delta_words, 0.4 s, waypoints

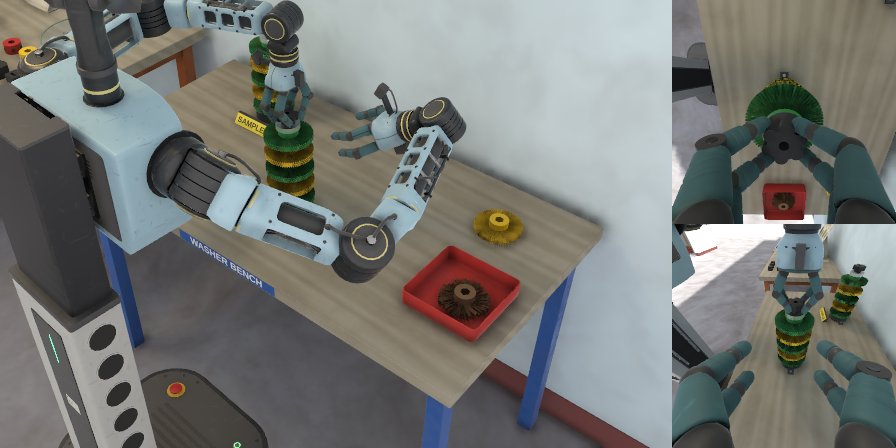R 30 944 1357, -72 47 51, 57 0 82, 67, tips 19 -41 131, 19 42 131, -19 42 131, -19 -42 131. L -110 989 1491, 0 100 0, 65 0 76, 20, tips 19 15 128, 19 -22 130, -19 -15 129, -19 22 130. Base. Camera 1244, 0 66 75, 100 0 0

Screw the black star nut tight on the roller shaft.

R right 0 open 1t500500500i500500500m500500500r500500500 L up 1 cw 25 close 17t499480490i500543473m500533479r500458474 B500500500
